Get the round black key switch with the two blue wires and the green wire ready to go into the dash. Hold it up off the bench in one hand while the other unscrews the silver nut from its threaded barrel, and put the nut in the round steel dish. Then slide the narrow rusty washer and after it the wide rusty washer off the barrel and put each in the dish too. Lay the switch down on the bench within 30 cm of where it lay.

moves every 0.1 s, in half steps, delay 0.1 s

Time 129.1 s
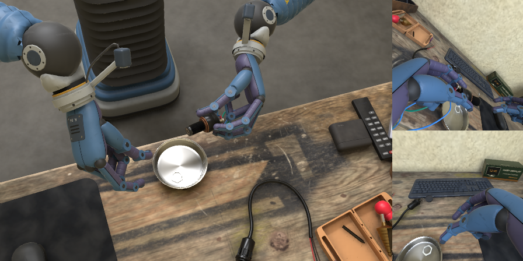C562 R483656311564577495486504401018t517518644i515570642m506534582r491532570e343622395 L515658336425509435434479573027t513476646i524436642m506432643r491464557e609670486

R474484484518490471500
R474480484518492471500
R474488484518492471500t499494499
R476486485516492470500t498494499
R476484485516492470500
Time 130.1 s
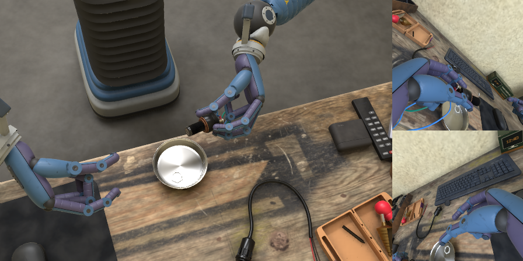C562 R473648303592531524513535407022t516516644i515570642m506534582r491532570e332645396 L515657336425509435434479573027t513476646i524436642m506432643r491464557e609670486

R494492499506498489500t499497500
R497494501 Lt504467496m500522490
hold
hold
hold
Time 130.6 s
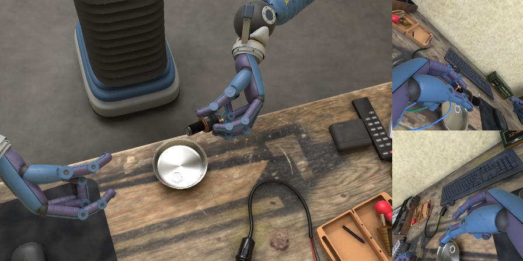C562 R471646302593523527517538409023t516514644i515570642m506534581r491532570e331648396 L515657336425509435434479573027t513476646i524436642m506432643r491464557e609670486

hold
hold
R504496505
hold
R503496504
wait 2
L497502501501502494500
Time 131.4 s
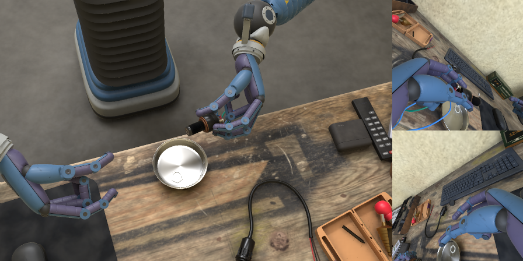C562 R471646302593523527517538409023t516514644i515570642m506534581r491532570e332648396 L515657336425509435434479573027t513476646i524436642m506432643r491464557e609670486

R501496503 L495508497504502484500
L492514494506504476500
L489518492507506470500e493450478
L488522489509506466500
L487518491510506464500
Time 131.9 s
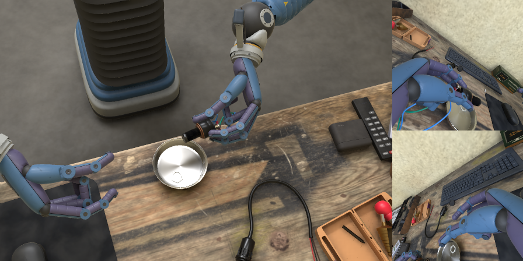C562 R472646302593523527517538409023t516514644i515570642m506534581r491532570e332648396 L513662335425524438434487574027t513476646i524436642m506432643r491464557e608662484

L488510493511504465500
L489500494513502466500e482434470
L487494495515502467500
L484492496516502465500
L484494496516502465500
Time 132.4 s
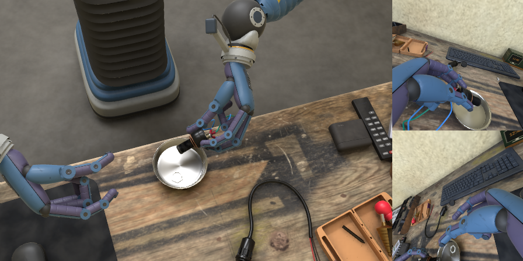C562 R472646302593523527517538409023t516514644i515570642m506534581r491532570e332648396 L510667332435553445435500576027t514476646i524436642m506432643r491464557e605646477

L485494494515502467500e467446464
L487496495515502467500e461446462
L484494496515502467500e460450463
L482494495513504466500e457454462
L482494495513504466500e456456463
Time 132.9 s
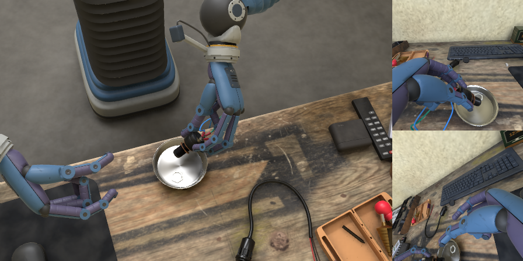C562 R471646302593523527517538409023t516514644i515570642m506534581r491532570e332648396 L507668331455577455438509578027t514476646i524436642m506432643r491464557e596631468

L483496493511506465500e452460461
L481490492510508467500
L480492496510506467500
L481498497510506467500
L480496494509508466500e446468465
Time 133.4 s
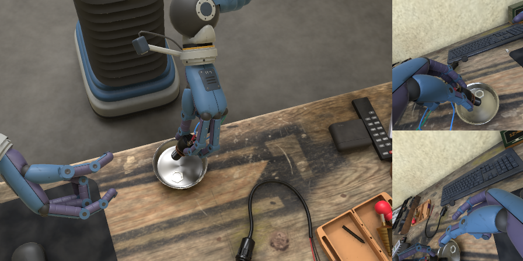C562 R471646302593523527517538409023t516514644i515570642m506534581r491532570e332648396 L503668329479592466446518582027t514476646i524436642m506432643r491464557e585619460

L480496494509508466500e443466466
L480494496511508465500
L480496494510508467500
L480502496510508467500
L484508496510510469500
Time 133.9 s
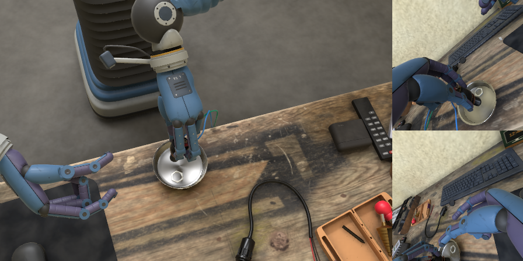C562 R471646302593523527517538409023t516514644i515570642m506534581r491532570e332648396 L499669328507597476460524588027t514476646i524436642m506432643r491464557e571610452

L486506497509510475500e452488475
L492502498508506481500
L496498500
L498496504
L503496504500500500500
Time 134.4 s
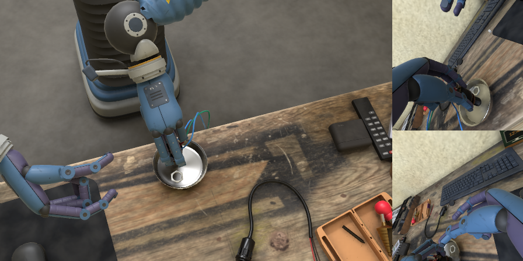C562 R471647302593523527517538409023t516514644i515570642m506534581r491532570e332648396 L496671326525595483470525592027t514476646i524436643m506432643r491464557e562606448

R503496504
hold
hold
hold
L503496504
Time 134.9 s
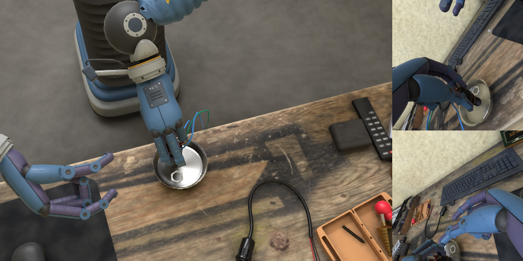C562 R471647302593523527517538409023t516514644i515570642m506534581r491532570e332648396 L496671327525595483471525592027t514476646i524436643m506432643r491464557e561606448

L504496505
hold
hold
hold
hold
L501472503
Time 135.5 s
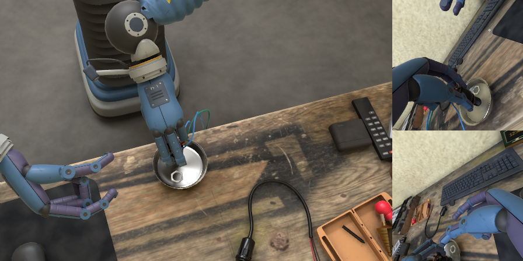C562 R471646302593523527517538409023t516514644i515570642m506534581r491532570e332648396 L497671327525595483470525592027t514476646i524436643m506432643r491464557e562606448

L501456503
L503492504
L501542503e496528486
L502542501e493522487
Le491510491
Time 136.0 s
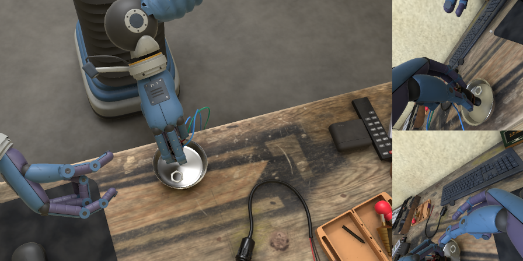C562 R471646302593523527517538409023t516514644i515570642m506534581r491532570e332648396 L497671327525595483470525592027t514476646i524436643m506432643r491464557e562606448

L502494505
L503486504
hold
L501490503
hold
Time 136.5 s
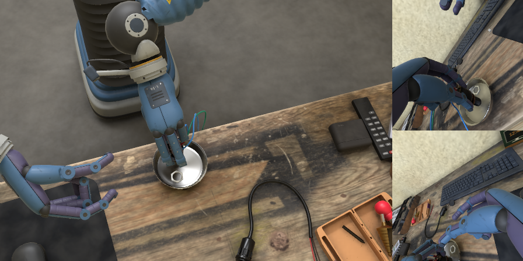C562 R471647302593523527517538409023t516514644i515570642m506534581r491532570e332648396 L497671327525595483471525592027t514476646i524436643m506432643r491464557e562606448

Lt502467496i498514495m500521491
hold
hold
hold
hold
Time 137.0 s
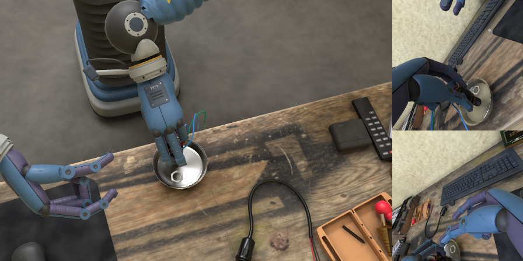C562 R471646302593523527517538409023t516514644i515570642m506534581r491532570e332648396 L497671327525595483470525592027t513476645i524436642m506432643r491464557e562606448

hold
hold
hold
hold
L501472503
L501458503
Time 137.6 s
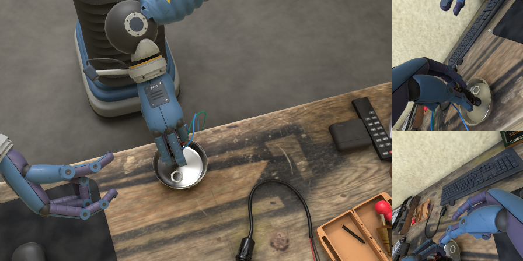C562 R471647302593523527517538409023t516514644i515570642m506534581r491532570e332648396 L497671327525595483471525592027t513476645i524436642m506431643r491464557e562606448

L501496503e494506495
L501546503e498530487
L501546503e498530487
L504512502
L503496504t504468496i497516494m500521492
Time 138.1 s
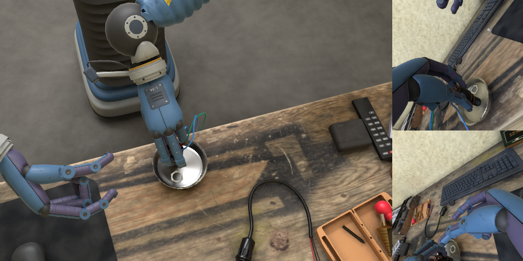C562 R471647302593523527517538409023t516514644i515570642m506534581r491532570e332648396 L496672327525595482470525592027t512476645i524436642m505431643r491464557e562607448

L501486503
L501486503
L503488504
hold
hold
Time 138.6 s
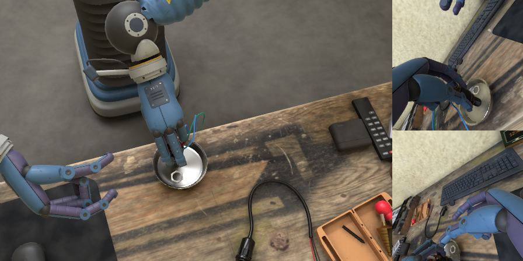C562 R471647302593523527517538409023t516514644i515570642m506534581r491532570e332648396 L497671327525595483470525592027t513476645i524436642m505431643r491464557e562606448

hold
hold
hold
hold
hold
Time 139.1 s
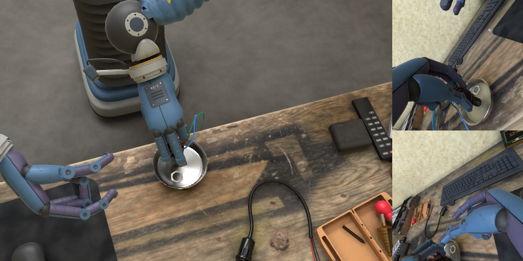C562 R471647302593523527517538409023t516514644i515570642m506534581r491532570e332648396 L497671327525595483470525592027t513476645i524436642m505431643r491464557e562606448

hold
L501496503
hold
hold
hold
R506502505496494500500
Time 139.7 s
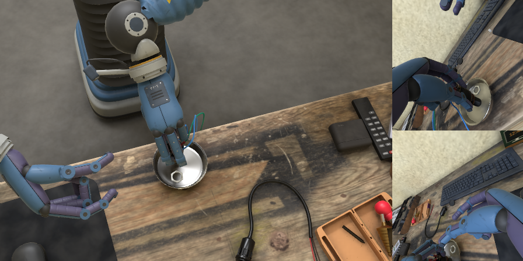C562 R471646302593523527517538409023t516514644i515570642m506534581r491532570e332648396 L497671327525595483470525592027t513476645i524436642m505431643r491464557e562606448

R512510507491486500500
R519520508485480499500
R524524510480476499500
R524528510479474500500
R526526511479472500500
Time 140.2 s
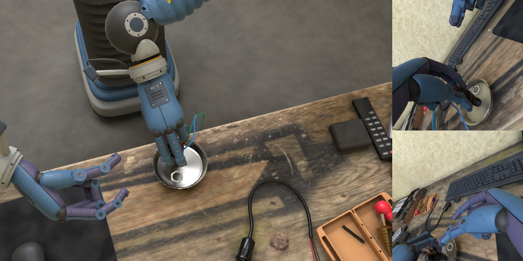C562 R475652304588527539532527409023t516514644i515570642m506534581r491532570e337656394 L497671327525595483470525592027t513476645i524436642m505431643r491464557e562606448

R526526511478472500500
R528528510478474500500e557534487
R527528509478474500500e558528488
R526526511479472500500e563526488
R527526512479472500500e564522491
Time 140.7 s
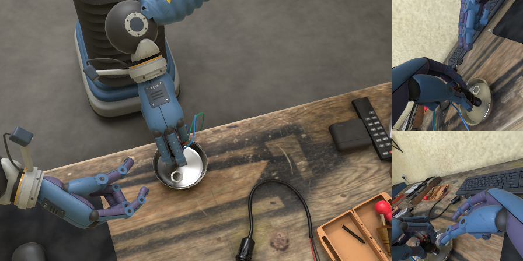C562 R481661307576536554555509417023t516514644i515570642m506534581r491532570e349665391 L497671327525595483470525592027t513476645i524436642m505431643r491464557e562606448

R529528513479474500500e566522490
R535530519482478500500e560522493
R543538525487484500500
R544536528
R542530527
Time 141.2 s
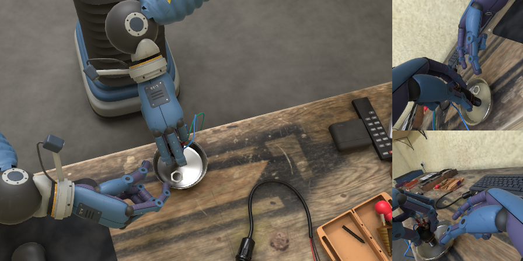C562 R490672312565545562570497429023t516514644i515570642m506534581r491532570e362670390 L497671327525595483470525592027t513476645i524436642m505431643r491464557e562606448

R535518523
R526510518500500500500
R514502512 Lm500522490
hold
hold
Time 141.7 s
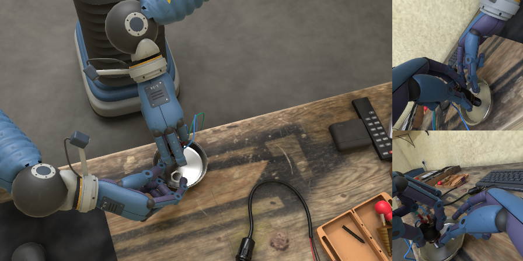C562 R497676316564545562570497429023t516514644i515570642m506534581r491532570e365674390 L497671327525595483470525592027t513476645i524436642m505431643r491464557e562606448

R501494503
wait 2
R504498505
R508498506
R508498506
R506498505
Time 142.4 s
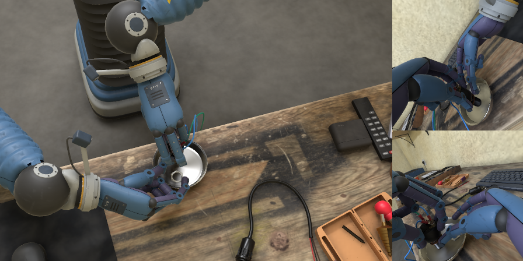C562 R498676316565545562570497429023t516514644i515570642m506534581r491532570e365674390 L497671327525595483470525592027t513476645i524436642m505431643r491464557e562606448

hold
R502498505t498499500
R502500505
R501502503
R499500502
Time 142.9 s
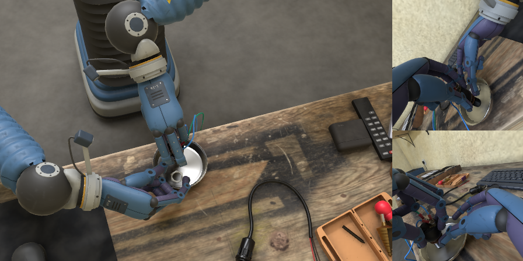C562 R498677317565545562570497429024t516513644i515570642m506534581r491532570e365675390 L497671327525595483470525592027t513476645i524436642m505431643r491464557e562606448

R497500501t498499499
R496496500t497499499
R494494499t498499500
R496494500t499498500e508494497
Rt499499500e511496497
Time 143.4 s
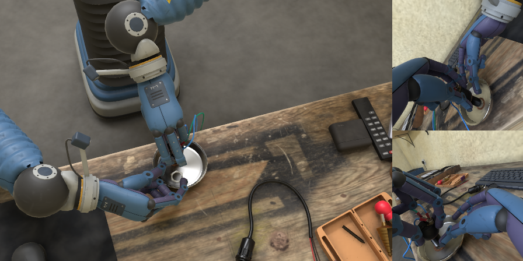C562 R497677316565545562570497429023t515514644i515570642m506534581r491532570e365675390 L497671327525595483470525592027t513476645i524436642m505431643r491464557e562606448

hold
hold
R501496503
R499494502
R494490499
R488484493 L501492503t502467497
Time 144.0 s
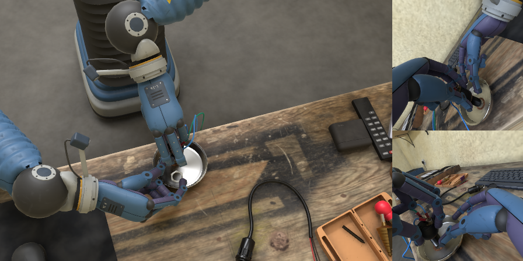C562 R496677316565545562570497429023t516514644i515570642m506534581r491532570e364674390 L497671327525595483470525592027t513476645i524436642m505431643r491464557e562606448

R477476488 L504474505
R472470485 L509454505499500502500e502490505
R472468485502502501500 L516450508495498513500e519492515
R480470487504506500500 L519458512491496525500
R492478494507510499500 L523474512489496530500
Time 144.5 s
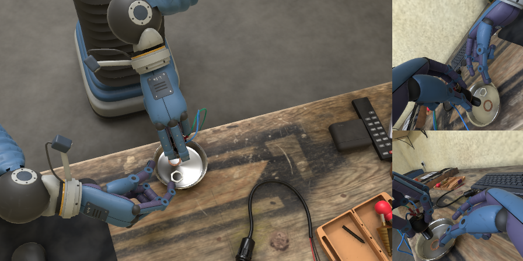C562 R490672312565545562570498428023t516514644i515570642m506534581r491532570e363671390 L498664327522596482469525592027t511476645i524436642m505431643r491464557e564603450

R502488501509512500500 L522488509490496533500
R505492503511514501500 L522492509489494535500
R507490504511514501500 L519492510489494535500t505467496m500523489e549538523
R509490505510514498500 L519494512489494535500e546536524
R507490504510514498500 L519494512489494535500
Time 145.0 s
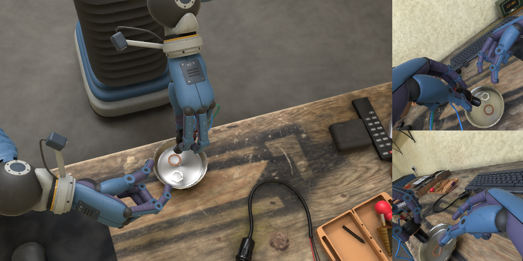C562 R490669310571540558562504422023t516514644i515570642m506534581r491532570e358670390 L502661329497596473458523588027t511476645i524436642m506431643r491464557e579610458

R507490504509512500500 L520496513489494535500
R509492505511512501500 L521496511489494535500
R509492505511514501500 L519496510489494535500e541546526
R507490504509514500500 L519496512489496535500e535544523
R506490505510514498500e494488499 L519496512489496535500
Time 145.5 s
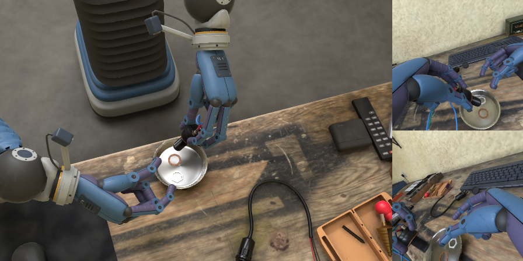C562 R493667310578534552551512415023t516514644i515570642m506534581r491532570e354668391 L505660331466586461446516583027t512476645i524436642m506431643r491464557e592621466

R507492504512514499500 L519498512489494535500
R507490504509512500500 L517496511489494535500
R509492505509512500500 L517498511489494535500
R507490504511514501500 L518500509489494535500
R505488503511514501500 L515500510489496535500e521554520
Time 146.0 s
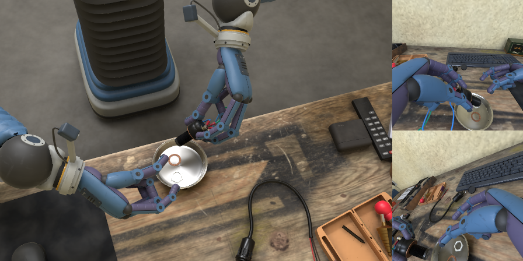C562 R495666311584529545540520411023t516514644i515570642m506534581r491532570e351664391 L509659333444566450438506578027t512476645i524436642m506431643r491464557e601634474

R506490505509514500500 L515498510489496535500
R506492505509514500500 L514498512489494535500
R507490504511512501500 L515500510489494535500
R509490505511512501500 L513500509489494535500e511568517
R509490505509514500500 L513500509489494535500e508566515
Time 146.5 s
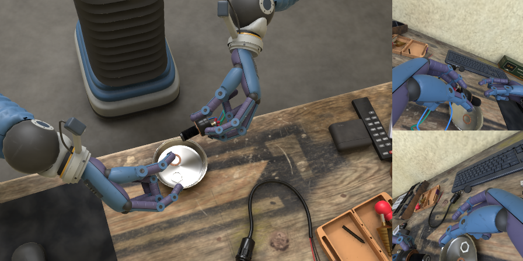C562 R497664310589526537529530409023t516514644i515570642m506534581r491532570e348658391 L512658335429540442434493575027t512476645i524436642m506431643r491464557e608649481

R508490506510514498500 L511498510490496533500
R515490510509512500500 L507498508491496527500
R525496517506508501500 L506498505492496523500
R534498522504504500500e523482494 L506500505493496517500
R535502523 L504498505496498512500
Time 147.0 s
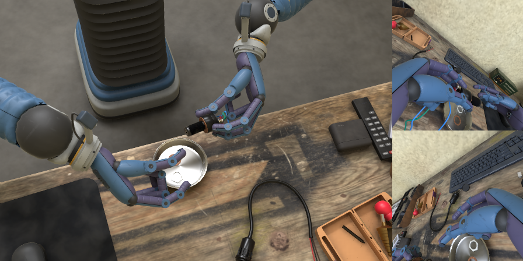C562 R502662312593523529519537409023t516514644i515570642m506534581r491532570e347650391 L515657336424515436434482573027t512476645i524436642m506431643r491464557e609665486

R534498522
R526502518 L499496502499500502500
R518500514
R512498511
R505496507
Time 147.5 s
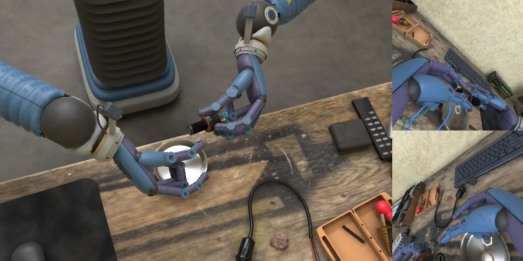C562 R510664317593522528518538409023t516514644i515570642m506534581r491532570e351647390 L516657336424509435435480573027t512476645i524436642m506431643r491464557e609669486

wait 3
R499496502
hold
R497496501 L495496502
hold
hold
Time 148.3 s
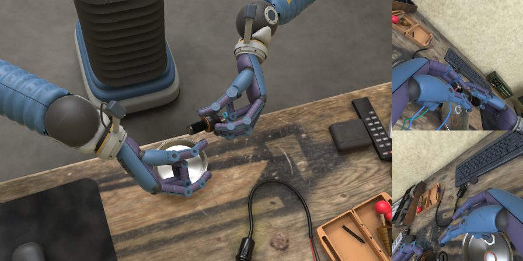C562 R511664317593523528518538409023t516514644i515570642m506534581r491532570e352647390 L515657336424509435435480573027t512476645i524436642m506431643r491464557e609669486

hold
hold
R503496508501502498500
R506498514505502496500
R509498514
R508498511
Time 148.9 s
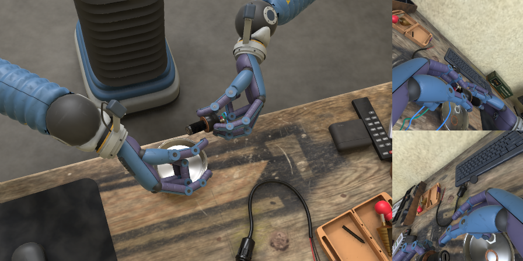C562 R511664318594521528518539410023t516514644i515570642m506534581r491532570e352646390 L515657336424509435435480573027t512476645i524436642m506431643r491464557e609669486

R505496507
R503496506
R500494509
R496492512
R493490512
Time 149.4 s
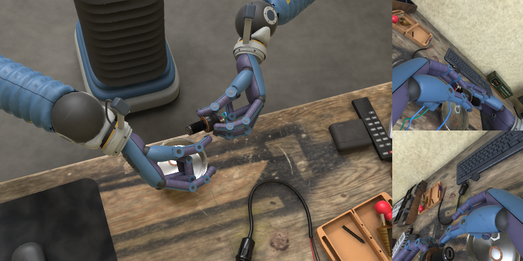C562 R513664319594520528518540410023t516514644i515570642m506534581r491532570e352646390 L515657336424509435435480573027t512476645i524436642m506431643r491464557e609669486

R494490511
hold
R497494505t498495499
R496496503t498494499
R495494502t498493499
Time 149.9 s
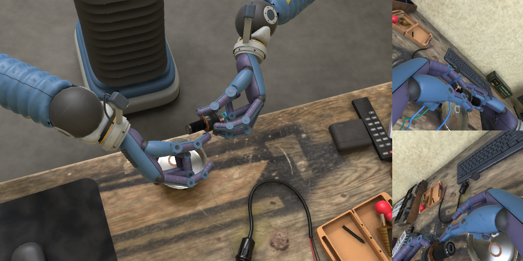C562 R512663321594520528518540410020t516517645i515570642m506534581r491532570e351645390 L515657336424509435435480573027t512477645i524436642m506432643r491464557e609669486

R493494501t497492499 Lt505467496i498515495
R493494501t497491498
R493496501
R493496501
L500496500
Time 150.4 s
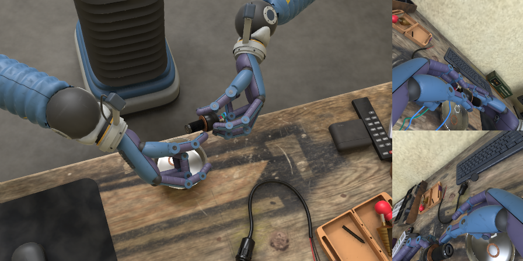C562 R511663321594520528518540410023t516514644i515570642m506534581r491532570e350645390 L515657336424509435435480573027t513477645i525437642m506432643r491464557e609669486

Rt497493499
R498496504t497493498
Rt497492498e508506497
Rt496492498
hold
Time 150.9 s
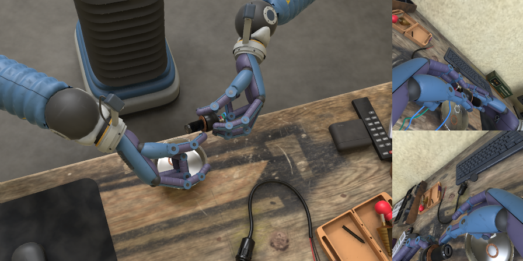C562 R510663320594520528518540410023t516514644i515570642m506534581r491532570e350645390 L515657336424509435435480573027t513477645i525437642m506432643r491464557e609669486

R498496504t496492498
R499498497
R499502488t496491498
R484502478
R466498471t499498499
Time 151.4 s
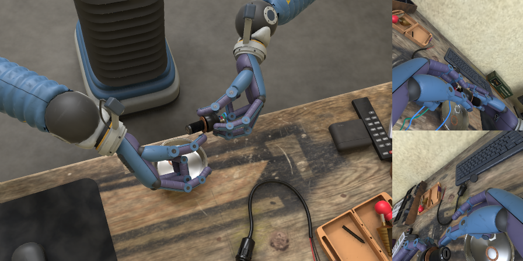C562 R510663318594520528518540410027t515510644i515570642m506534581r491532570e351646390 L515657336424509435435480573027t513476645i525436642m506431643r491464557e609669486

R438488463t501502500e478528507
R418480462t501503500e471524507
R412460465e465514511 L502502501499500493500
R418448471e468502510 L507510495502502483500
R424442473 L515518490505504473500e504452493
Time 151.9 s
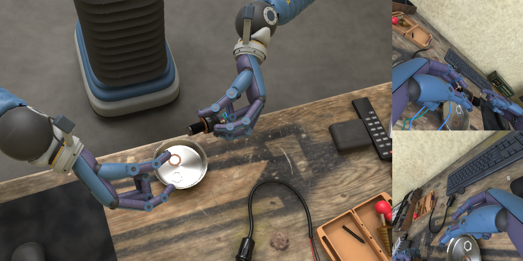C562 R492658308594520528518540410024t516513644i515570642m506534581r491532570e343650392 L515658336425512435434482573027t513476645i525436642m506431643r491464557e609668486

R429446476 L520524488506504467500
R438448481 L517518489508504463500
R448460486 L507516490511504463500
R461468488 L497506492514504464500
R472476492 L488500493516502465500t503467497m500523489e479428466
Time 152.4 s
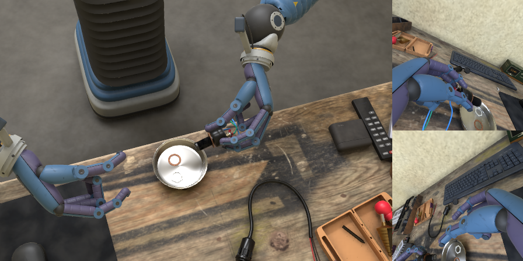C562 R475646302594520528518540410024t516513644i515570642m506534581r491532570e334648395 L519666332430540440434497575027t513476645i525436642m506431643r491464557e609655484

R488484498 L483494493517502464500
L482492495517502464500
L482492495517502464500
L484494496516502465500
L483496493514502464500e457444457
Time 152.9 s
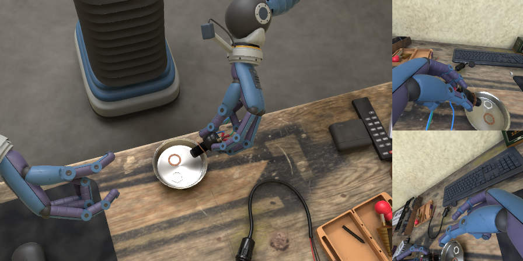C562 R472644301594520528518540410024t516513644i515570642m506534581r491532570e333647395 L516667331447569450436507577027t513476645i525436642m506431643r491464557e603637476

L483496493514504464500
L480492494512506464500
L480494494512506464500
L478494495512506464500
L479494493511506463500e445460458
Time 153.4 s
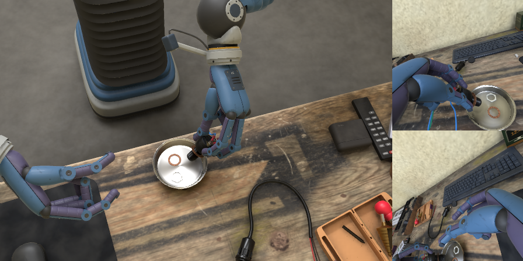C562 R472644301594520528518540410024t516513644i515570642m506534581r491532570e333647395 L512668329472588462444517581027t513476645i525436642m506431643r491464557e593623467

L478494495510508464500e444460460
L478494495511508465500e444464461
L480496494511508465500e442470460
L479500493511508463500
L480500494511508465500
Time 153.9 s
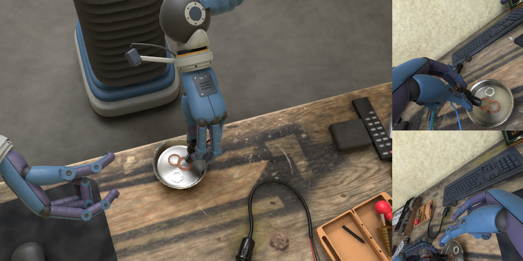C562 R472644301594520528518540410024t516513644i515570642m506534581r491532570e333647396 L507668327500596473457525587027t513476645i525436642m506431643r491464557e580612458

L480506496512510468500
L486506497509510473500
L489504499506508480500e464492479
L497500501504504488500
hold
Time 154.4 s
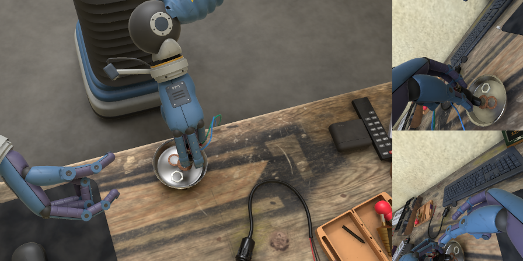C562 R472644301594520528518540410024t516513644i515570642m506534581r491532570e333647395 L504671326522595480470526592027t513476645i525436642m506431643r491464557e568606452

L501494503
hold
hold
hold
R503496504 L503496504
R504496505 L504496505
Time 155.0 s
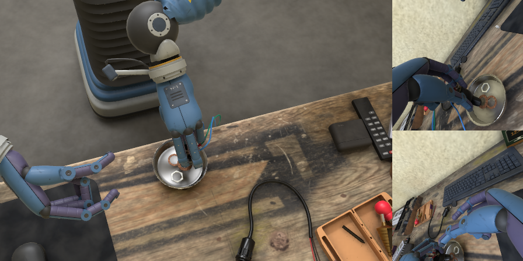C562 R472644301594520528518540410024t516513644i515570642m506534581r491532570e333647395 L504671326523595480471526592027t513476645i525436642m506431643r491464557e567605451

hold
hold
hold
hold
L504474505
L509454505499498502500
